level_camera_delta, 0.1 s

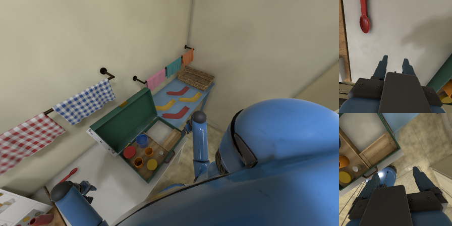R 143 705 385, -8 99 15, 87 0 49, 94. L -462 821 40, -2 100 2, 54 0 84, 43. Base. Head -29 51. Camera 925, 1 79 62, 100 -1 0

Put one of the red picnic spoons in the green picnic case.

R500500500500500500500 L457508488499498499500
